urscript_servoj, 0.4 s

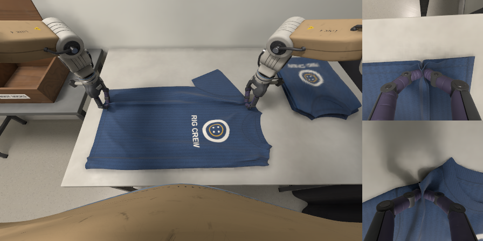R joints 92 21 -123 62 -61 15 -45, 484 -288 17, 0 0 -100, -100 -1 0, 0, tips 0 -9 144, 0 8 144. L joints 92 25 -123 63 -61 15 -48, 480 323 16, 0 0 -100, 100 1 0, 0, tips 0 9 144, 0 -7 144. Torso joints 506. Base. Head 0 60. Camera 89 0 557, 49 0 -87, 0 -100 0
servoj([1.6071, 0.3608, -2.1461, 1.0811, -1.0581, 0.2679, -0.7896]) # right
rq_move(255) # right
set_thumb([0.000, -0.009, 0.144]) # right
set_index([0.000, 0.008, 0.144]) # right
servoj([1.6085, 0.4403, -2.1487, 1.0939, -1.0578, 0.2629, -0.8459]) # left
rq_move(255) # left
set_thumb([0.000, 0.009, 0.144]) # left
set_index([0.000, -0.007, 0.144]) # left
set_torso([0.506])
set_base([0.000, 0.000, 0.0000])
set_head([0.0002, 1.0509])

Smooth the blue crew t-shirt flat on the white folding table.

servoj([1.6475, 0.3960, -2.1277, 1.1549, -1.0885, 0.2536, -0.7695]) # right
set_thumb([0.000, 0.016, 0.129]) # right
set_index([0.000, -0.027, 0.120]) # right
servoj([1.6477, 0.4732, -2.1320, 1.1641, -1.0886, 0.2485, -0.8264]) # left
set_thumb([0.000, -0.016, 0.128]) # left
set_index([0.000, 0.029, 0.118]) # left
set_base([0.000, 0.000, 0.0001])
